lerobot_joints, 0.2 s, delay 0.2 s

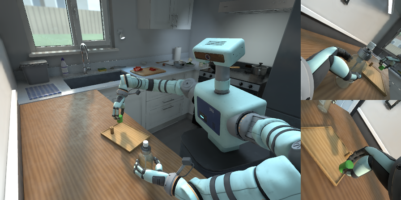R joints 63 67 -30 108 110 -89 30, 532 -200 74, 0 0 -100, 69 73 0, 23, tips 13 21 104, 20 57 105, 5 57 105. L joints -54 138 35 120 83 48 72, 472 149 78, 1 -99 -17, -100 -1 0, 48, tips 13 -9 105, 18 -69 105, 4 -70 105. Torso joints 185. Base. Camera 585 565 525, -26 -87 -42, -96 28 2
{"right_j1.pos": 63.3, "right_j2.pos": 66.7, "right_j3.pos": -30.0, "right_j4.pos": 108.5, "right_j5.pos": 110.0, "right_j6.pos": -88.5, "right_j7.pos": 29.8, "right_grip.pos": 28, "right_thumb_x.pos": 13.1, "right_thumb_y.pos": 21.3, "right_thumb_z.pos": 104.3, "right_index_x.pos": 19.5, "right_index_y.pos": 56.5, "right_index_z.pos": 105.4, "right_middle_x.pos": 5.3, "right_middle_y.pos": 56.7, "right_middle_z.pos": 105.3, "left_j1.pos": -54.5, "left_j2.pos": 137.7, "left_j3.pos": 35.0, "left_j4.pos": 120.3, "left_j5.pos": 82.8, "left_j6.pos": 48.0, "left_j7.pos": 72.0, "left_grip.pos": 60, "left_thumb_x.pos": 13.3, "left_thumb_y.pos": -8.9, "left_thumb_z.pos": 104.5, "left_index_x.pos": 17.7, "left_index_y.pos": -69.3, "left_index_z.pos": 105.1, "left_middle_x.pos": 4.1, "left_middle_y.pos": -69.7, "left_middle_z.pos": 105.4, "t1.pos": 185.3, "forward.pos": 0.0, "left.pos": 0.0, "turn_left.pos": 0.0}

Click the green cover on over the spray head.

{"right_j1.pos": 77.4, "right_j2.pos": 61.6, "right_j3.pos": -35.1, "right_j4.pos": 106.6, "right_j5.pos": 116.8, "right_j6.pos": -94.9, "right_j7.pos": 35.5, "right_grip.pos": 10, "right_thumb_x.pos": 17.2, "right_thumb_y.pos": 58.0, "right_thumb_z.pos": 86.2, "right_index_x.pos": 17.0, "right_index_y.pos": 36.0, "right_index_z.pos": 97.4, "right_middle_x.pos": 4.6, "right_middle_y.pos": 38.0, "right_middle_z.pos": 96.6, "left_j1.pos": -54.6, "left_j2.pos": 137.8, "left_j3.pos": 35.0, "left_j4.pos": 120.3, "left_j5.pos": 82.8, "left_j6.pos": 48.0, "left_j7.pos": 72.0, "left_grip.pos": 41, "left_thumb_x.pos": 14.9, "left_thumb_y.pos": -43.9, "left_thumb_z.pos": 95.5, "left_index_x.pos": 16.8, "left_index_y.pos": -45.9, "left_index_z.pos": 100.3, "left_middle_x.pos": 4.1, "left_middle_y.pos": -56.7, "left_middle_z.pos": 103.0, "t1.pos": 185.2, "forward.pos": -0.1, "left.pos": -0.1, "turn_left.pos": 0.0}
